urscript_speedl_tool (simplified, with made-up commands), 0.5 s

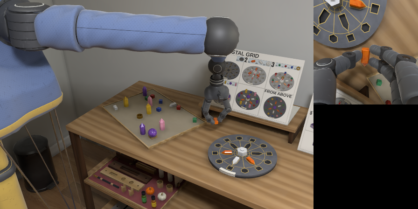R 214 849 1363, -1 100 -1, -100 -1 -4, 13, tips 0 -19 176, 15 17 178, -15 17 178. Base. Camera 981, -3 48 87, 100 7 0

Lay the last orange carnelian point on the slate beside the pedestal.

speedl(in_tool([0.102, -0.188, 0.074, -0.01, -0.01, 1.10]), a=5)
rq_move(255)
set_thumb([0.000, 0.000, 0.000])
set_index([0.000, 0.000, 0.000])
set_middle([0.000, 0.000, 0.000])
set_base([0.000, 0.000, 0.000])
